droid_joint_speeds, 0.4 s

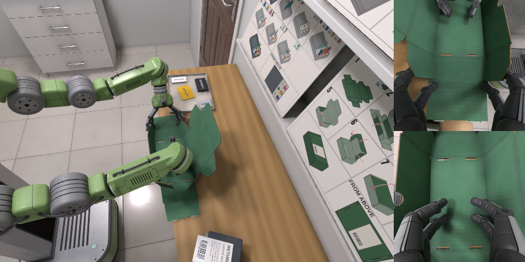R joints -10 27 37 35 64 -116 50, 618 7 26, -1 43 -90, 100 2 0, 43, tips 18 -30 146, 18 29 146, -18 30 146, -18 -30 146. L joints 15 26 34 38 83 -131 41, 609 198 29, 2 -57 -82, -100 -3 -1, 126, tips 18 84 140, 18 -85 139, -18 -53 149, -18 58 148. Torso joints 605. Base. Camera 585 -443 862, 15 57 -81, 98 -20 4

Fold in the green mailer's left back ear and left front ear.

[0.00, -0.01, 0.04, 0.00, 0.02, -0.04, 0.03, 0.65, 0.000, 0.000, 0.000, 0.000, 0.000, 0.000, 0.000, 0.000, 0.000, 0.000, 0.000, 0.000, 0.01, -0.02, 0.02, 0.03, 0.04, -0.04, 0.08, 0.00, 0.000, 0.003, -0.004, 0.000, -0.005, 0.000, 0.000, -0.022, 0.000, 0.000, 0.022, -0.001, -0.012, 0.000, 0.000, 0.000]
